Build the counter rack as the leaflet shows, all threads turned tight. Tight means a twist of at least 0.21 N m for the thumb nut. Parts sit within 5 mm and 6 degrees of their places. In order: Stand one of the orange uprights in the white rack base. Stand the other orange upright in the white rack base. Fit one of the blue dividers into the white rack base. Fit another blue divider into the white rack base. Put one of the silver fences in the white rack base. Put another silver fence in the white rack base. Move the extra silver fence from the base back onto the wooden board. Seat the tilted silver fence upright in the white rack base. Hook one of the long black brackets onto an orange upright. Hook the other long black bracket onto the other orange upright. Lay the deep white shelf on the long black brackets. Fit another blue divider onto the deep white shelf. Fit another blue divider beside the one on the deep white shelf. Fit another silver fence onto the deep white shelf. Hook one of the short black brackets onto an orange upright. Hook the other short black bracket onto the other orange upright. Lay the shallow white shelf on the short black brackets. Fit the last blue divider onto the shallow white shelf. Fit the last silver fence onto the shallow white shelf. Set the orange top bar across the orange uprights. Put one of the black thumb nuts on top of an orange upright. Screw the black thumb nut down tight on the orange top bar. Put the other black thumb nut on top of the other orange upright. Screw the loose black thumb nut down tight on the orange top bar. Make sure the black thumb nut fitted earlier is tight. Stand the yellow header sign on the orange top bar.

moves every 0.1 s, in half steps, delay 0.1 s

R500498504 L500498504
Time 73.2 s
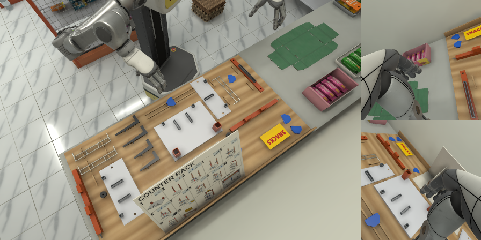C569 R465661355500600500583500444104t509490633i525612635m507613635r489613631e376657399 L586655425500600500417500556104t509510633i525388635m506387635r489387631e599610520

L501482506498498502500
L505460513495494506500
L520450537493488511500
L538458569490482519500
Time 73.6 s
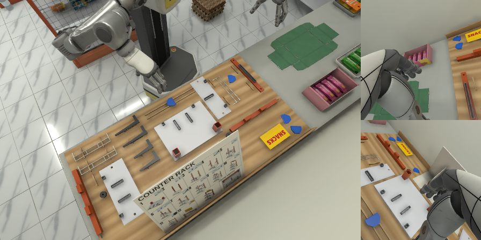C569 R465661355500600500583500444104t509490633i525612635m507613635r489613631e376657399 L587650426497600498415499553104t509510633i525388635m506387635r489387631e599609521

L552472592487480523500
L559486603487478525500
L560494606487476525500
L560498606487476525500
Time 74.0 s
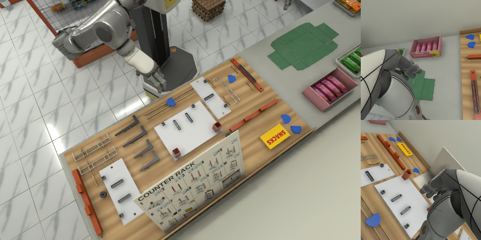C569 R466661355500600500583500444104t509490633i525612635m507613635r489613631e376657399 L597645444482598487409489540104t509510633i525388635m506387635r489387631e606610540

L559500603489478523500
L557500603489478523500
L552500594490480521500
L543502579490482519500
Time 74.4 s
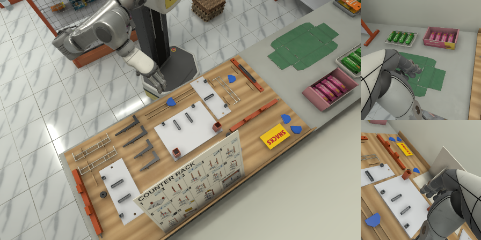C569 R465661355500600500583500444104t509490633i525612635m507613635r489613631e376657399 L609645465469592474407476526104t509510633i525388635m506387635r489387631e609616566

L533502562494488513500
L525502547497492508500
L515500528
hold
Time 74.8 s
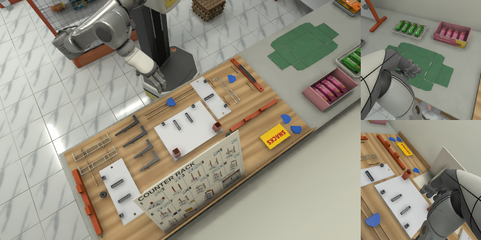C569 R465661355500600500583500444104t509490633i525612635m507613635r489613631e376657399 L615645476464588468407469520104t509510633i525388635m506387635r489387631e608620581

L500500504500500500500
hold
hold
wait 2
L499496506
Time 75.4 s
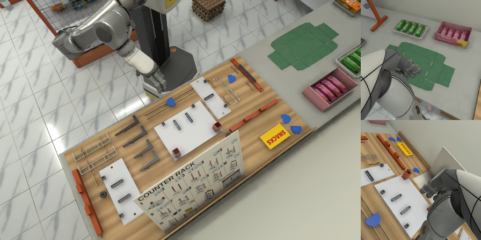C569 R465661355500600500583500444104t509490633i525612635m507613635r489613631e376657399 L616645477464587468407469520104t509510633i525388635m506387635r489387631e608620582

hold
hold
hold
B500499499
B502491494
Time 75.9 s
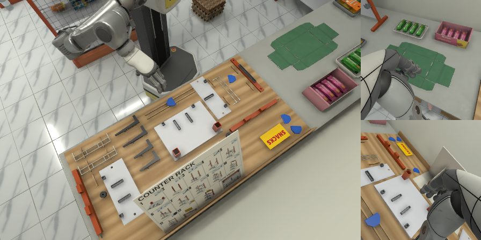C569 R465661355500600500583500444104t509490633i525612635m507613635r489613631e376657399 L616645477464587468407469520104t509510633i525388635m506387635r489387631e607620582

B505477484
B508462474
B509451466
B510444461
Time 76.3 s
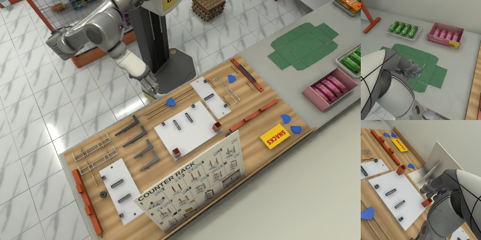C569 R456660348499600500581500441104t509490633i525612635m507613635r489613631e368657394 L611645465462587468408469524104t509510633i525388635m506387635r489387631e607620568

B511442459
B510445461
B509453467
B507465475
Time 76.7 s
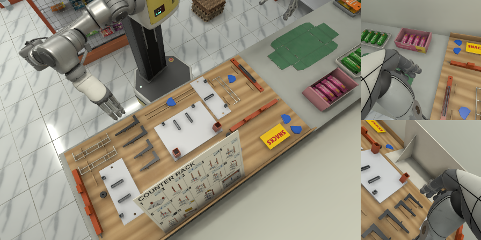C569 R424661326500600501573500432104t509490633i525612635m507613635r489613631e343657385 L592645424459588474411469534104t509510633i525388635m506387635r489387631e601620530

B504480485
R505492509 B502491493
B505488491
B511476482
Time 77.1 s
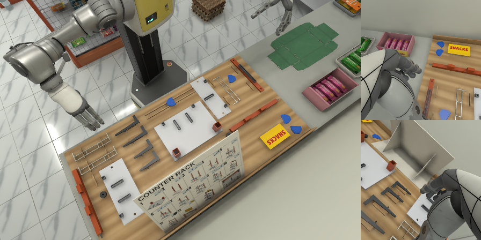C569 R410661319500600501569500428104t509490633i525612635m507613635r489613631e332657381 L583645408458588476413469539104t509510633i525388635m506387635r489387631e597620513

B516462472
B520451465
B522445461
B523446461
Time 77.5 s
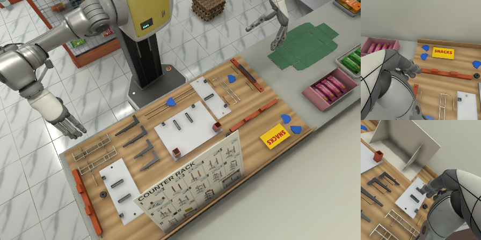C569 R396660311499600500565500424104t509490633i525612635m507613635r489613631e319657376 L574645390456587478416469544104t509510633i525388635m506387635r489387631e592620486

B521450463
B517458469
B513469477
L501498508 B507483487
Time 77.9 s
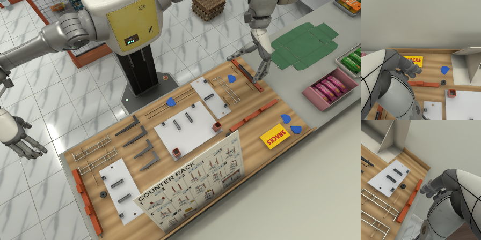C569 R366661295500600501556500417104t509490633i525612635m507613635r489613631e298657369 L551645353455588484421469553104t509510633i525388635m506387635r489387631e582620451

hold
hold
hold
hold
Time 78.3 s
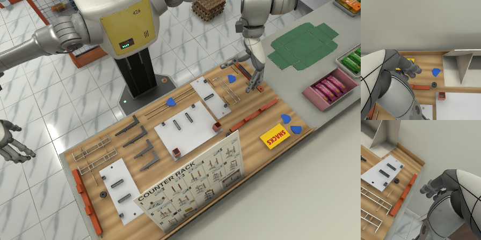C569 R358660292500600500553500415104t509490633i525612635m507613635r489613631e294657368 L545645344454587485423469556104t509510633i525388635m506387635r489387631e579620444

hold
hold
hold
hold
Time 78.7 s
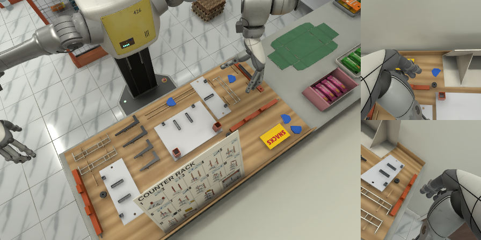C569 R357661292500600501553500415104t509490633i525612635m507613635r489613631e294657368 L544645343454588485423469555104t509510633i525388635m506387635r489387631e579620443

hold
hold
R502480500500494500500t500501500i500499500m500498500r500498500
R504466496500488500500t501505501i500495501m500495500r500495500
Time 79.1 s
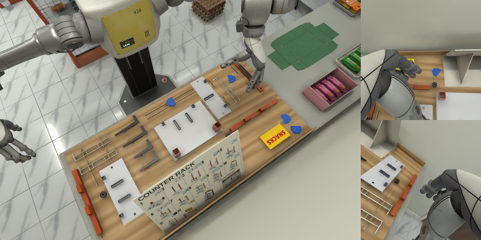C569 R358661292500600500553500415104t509490633i525612635m507613635r489613631e294657368 L545645344454587485423469555104t509510633i525388635m506387635r489387631e579620443

R516478482500478500500t501508501i500492501m500492500r500492500
R526502467500470500500t502510500i500490500m500490500r500490500
R531522457500466500500t502510500i500490500m500489500r500489500
R531532457498464500500t502509500i500491499m500489500r500489500
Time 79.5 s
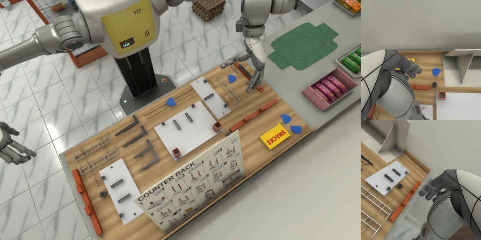C569 R361657288500600501566501425089t510498634i525603636m506605635r489605631e295652363 L545645344454588485423469555104t509510633i525388635m506387635r489387631e579620443

R531538459498462500500t502509500i500491500m500489500r500489500
R531538459498462500500t502510500i500490500m500489500r500489500
R531538459498462498500t502511500i500489500m500489500r500489500
R531540459498462498500t502510500i500489500m500489500r500489500
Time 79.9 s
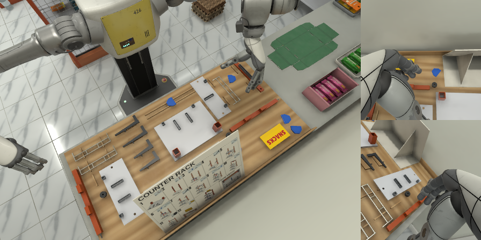C569 R366664279499600501582501442068t512508634i525593636m506592635r489592631e299647356 L544645344454588485423469555104t509510633i525388635m506387635r489387631e579620443

R531542459498462500500t502510500i500489500m500489500r500489500
R529540461498462500500t501509500i500490500m500495500r500495500
R526540463498462498500t501508500i500495500m500495500r500495500
R527540461498464498500t500502500i500496500m500496500r500497500
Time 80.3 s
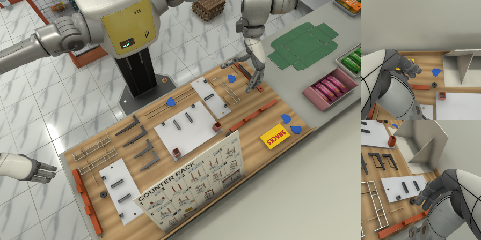C569 R373673270499600501595501467041t514521634i525579636m506578635r489578631e304640346 L545645344454588485423469555104t509510633i525388635m506387635r489387631e579620443

R527542461498464500500t500503500r500497500
R529542461498462500500t500504499i500495499
R530542463498462500500t500500501i500500499
R530542463498462500500t500501500i500501500
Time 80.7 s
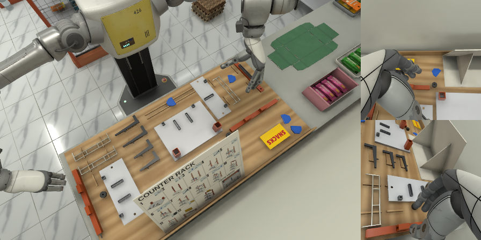C569 R379684260500600500600500498030t515527634i525573635m506574635r489575631e314646333 L544645344454588485423469555104t509510633i525388635m506387635r489387631e579620443

R528544465500462500500
R528546465500462500500t500501500
R526546467498464502500
R524546470498464502500
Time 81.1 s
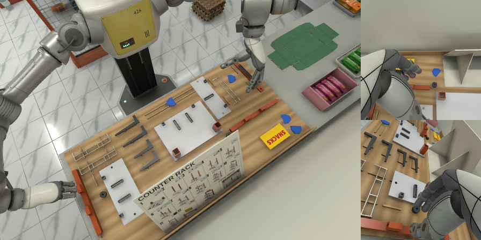C569 R384692253501600501597499523030t515528634i525574635m506574635r489574631e330657320 L545645344454588485423469555104t509510633i525388635m506387635r489387631e579620443

R519544478498468502500
R514542485498472502500
R505538494498482502500
R502530502500490500500
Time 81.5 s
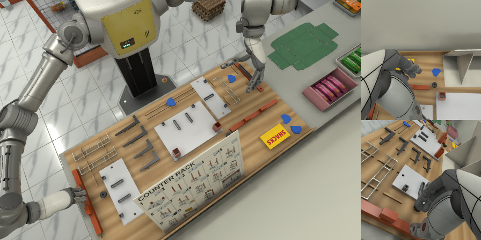C569 R389704246500600500587500549030t515528634i525574635m506574635r489574631e344662312 L545645344454588485423469555104t509510633i525388635m506387635r489387631e579620443

R500516504
hold
hold
R500498504
R500500504
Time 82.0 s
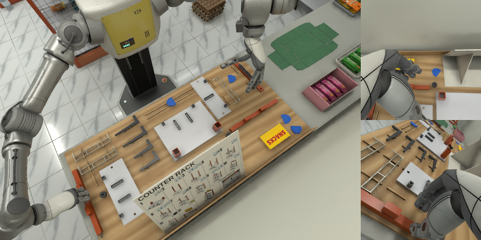C569 R389708245500600500585499553030t515528634i525574635m506574635r489574631e346664312 L545645344454588485423469555104t509510633i525388635m506387635r489387631e579620443

R500512502
R502526502
R502540504
R502548504
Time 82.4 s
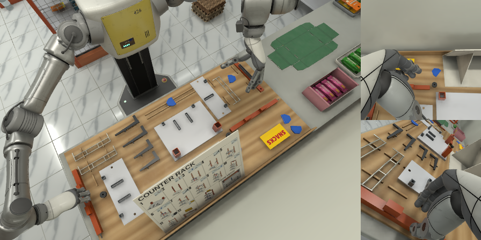C569 R389710245500600500585500552030t515528634i525574635m506574635r489574631e347665312 L545645344454587485423469555104t509510633i525388635m506387635r489387631e579620443

R502544504
R502536504
R502524504
R500514502
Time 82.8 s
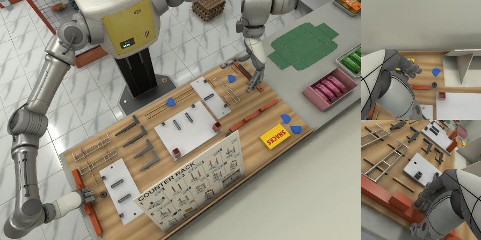C569 R389721246500600500585499552030t515528634i525574635m506574635r489574631e348669312 L545645344454587485423469555104t509510633i525388635m506387635r489387631e579620443

R500504502
hold
hold
hold
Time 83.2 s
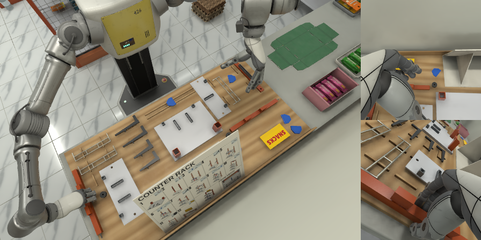C569 R390723246500600500585499552030t515528634i525574635m506574635r489574631e348670313 L545645344454587485423469555104t509510633i525388635m506387635r489387631e579620443

hold
hold
R500494504
R499494506
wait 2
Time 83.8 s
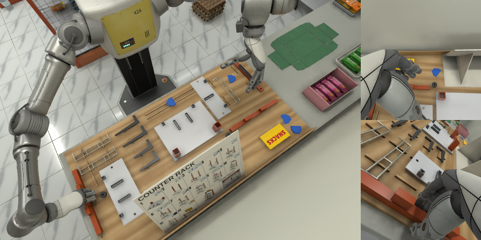C569 R389723246500600500585500552030t515528634i525574635m506574635r489574631e348670313 L545645344454587485423469555104t509510633i525388635m506387635r489387631e579620443

hold
Rt501504500i500497500m500496500r500496500
Rt501505500i500495500m500495500r500495500
Rt501505500i500495500m500495500r500495500
Rt501504500i500495500m500495500r500495500
Rt501504500i500495500m500495500r500495500
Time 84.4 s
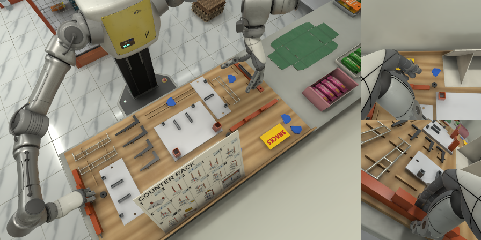C569 R389723246500600500585500552021t516532634i525569635m506569635r489570631e348670313 L545645344454587485423469555104t509510633i525388635m506387635r489387631e579620443

Rt500502500i500495500m500499500r500495500
Rt501506498i500497499m500498499r500494500
Rt502520493i499491496m500495497r500497499
Rt504531487i498485494m500491496r500495498
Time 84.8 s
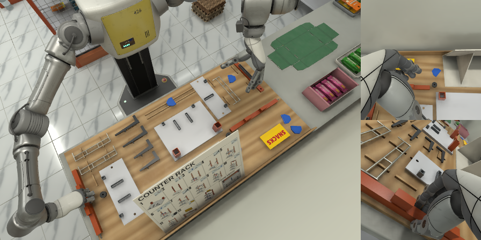C569 R389723246500600500585500552018t516533635i525566636m506567636r489566632e348670313 L545645344454587485423469555104t509510633i525388635m506387635r489387631e579620443

Rt504534485i497483493m500491496r500494498
Rt504533486r500495498
Rt504532486r500494498
Rt503532486
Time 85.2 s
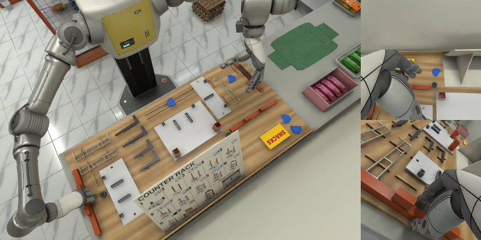C569 R389723246500600500585500553014t516535634i524566635m507566635r489565632e348670313 L545645344454587485423469555104t509510633i525388635m506387635r489387631e579620443

Rt503532486
Rt503532486i499482493
R502482502498500500500t503532486
R502456502t503532486
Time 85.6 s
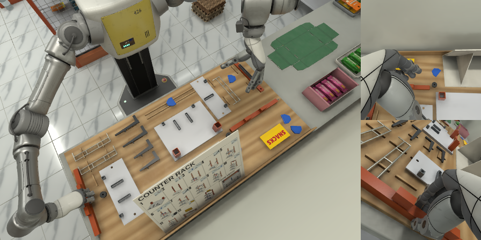C569 R389723246500600500585500552014t516535634i524566635m507566635r489565632e348670313 L545645344454587485423469555104t509510633i525388635m506387635r489387631e579620443

R503430506492500497500t503532486i497483493e475470505
R510414515483500490500t503532486
R523412527476500485500t503532486
R540414539472500481500t503532486
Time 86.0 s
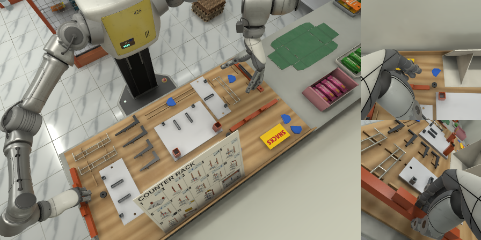C569 R391711246503600494585501552014t516535634i524566635m507566635r489565632e341666315 L545645344454587485423469555104t509510633i525388635m506387635r489387631e579620443

R557418549470500478500t503532486
R566426556470500478500t503532486
R572434561470500478500t503532486
R576440561470498478500t503532486
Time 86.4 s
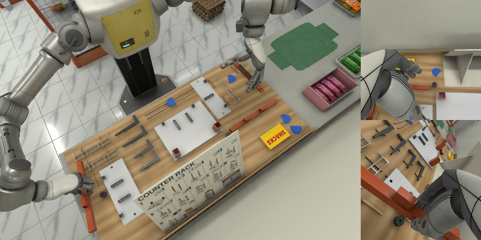C569 R402694255516595473585501552014t516536634i524566635m507566635r489565632e328663323 L545645344454587485423469555104t509510633i525388635m506387635r489387631e579620443

R578444561470498478500t503532486
R577448563470500478500t503532486
R579450563470500478500t503532486
R581450564468498478500t503532486
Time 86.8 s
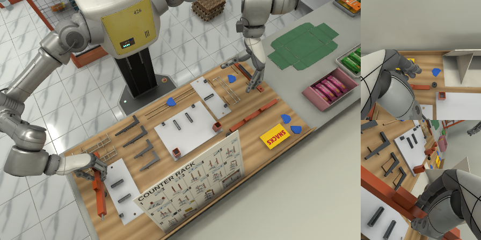C569 R416684265527585456585500552014t516536634i524566635m507566635r489565632e322665328 L545645344454587485423469555104t509510633i525388635m506387635r489387631e579620443

R582452562468498480500t503532486r500494497
R581456564470498480500t502532486
R581456564470498478500t502532486
R581460564468498478500t502532486r500495498
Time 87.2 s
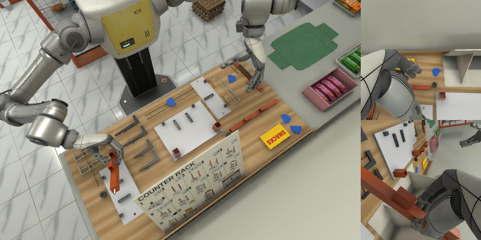C569 R436673278539567436585501553014t516536634i524566635m507566635r489565631e323670329 L545645344454587485423469555104t509510633i525388635m506387635r489387631e579620443

R583464564468498478500t502532486
R585468564470498478500t502532486
R578470555472500481500t502532486e552516472
R560480543478500485500t502532486e496422467
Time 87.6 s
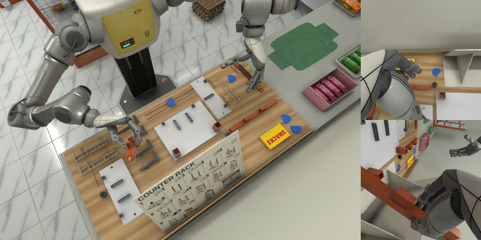C569 R454664290548545424585500553014t516536634i524566635m507566635r488565631e336683325 L545645344454588485423469555104t509510633i525388635m506387635r489387631e579620443

R540490535483498490500t502532486e481402472
R533494532487498492500t502531486e503444476
R541492533485498490500t502531486e533492476
R561492543478498485500t502531486e573548476
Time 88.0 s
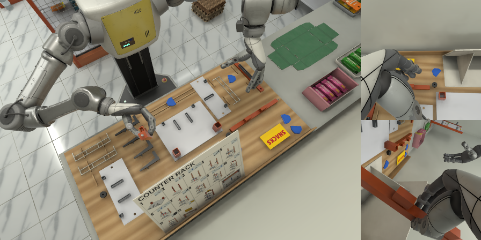C569 R464661297550531419585500553014t516536634i524566635m507566635r488565631e337670319 L545645344454587485423469556104t509510633i525388635m506387635r489387631e579619443

R578492555474498483500t502531487e607592484
R580492557472498483500t502531487
R574494555476500485500t501531487
R574496557483500490500t501531487
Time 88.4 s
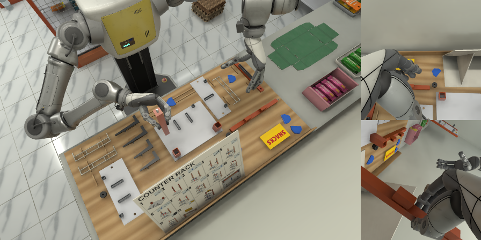C569 R480659308553510416584500553014t516536634i524566635m507566635r488565631e356685315 L545645344454587485423469555104t509510633i525388635m506387635r489387631e579619443

R578496559491498495500t501531487
R584496560496498498500t501531487
R590496561t501531487
R592498561t501531487
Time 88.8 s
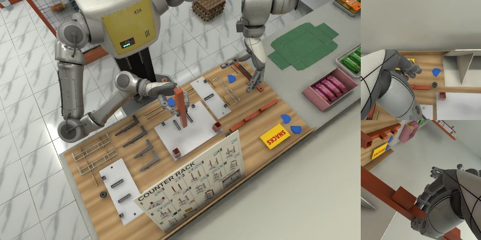C569 R497658320553500416584500553014t516536634i524566635m507566635r488565631e382696316 L545645344454587485423469555104t509510633i525388635m506387635r489387631e579619443

R592504557t501531487
R593512549t501531487
R592520537t501531487m499492497
R583534515t501531487
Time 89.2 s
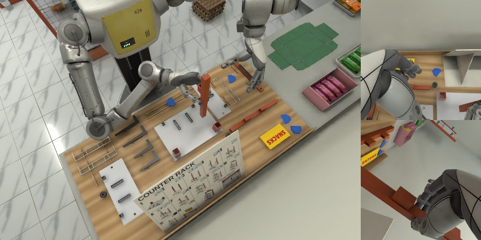C569 R518659331553500415585500553014t516536634i524566635m507566635r488565631e407699321 L545645344454587485423469555104t509510633i525388635m506387635r489387631e579619443

R567544492t501531487
R545546475t501531487
R526542467t501531487
R511532471t500531487
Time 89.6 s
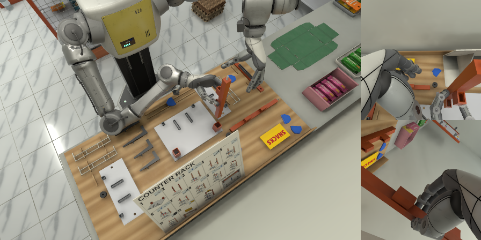C569 R534668331553500415585500553014t516536634i524566635m506566635r488565631e416703327 L545645344454587485423469555104t509510633i525388635m506387635r489387631e579619443

R506520481t500531487
R501508490t500531487
Rt500531487
Rt500531487
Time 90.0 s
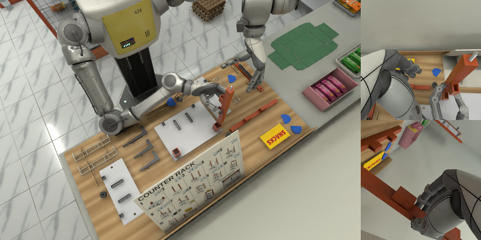C569 R536673327554500416584500554014t516536634i524566635m506566635r488565631e415704328 L545645344454587485423469556104t509510633i525388635m506387635r489387631e579619443

Rt500531487
Rt500531487
Rt500531487
R496496500t500531487
R494496499t500531487
Rt499531487
Rt499531487
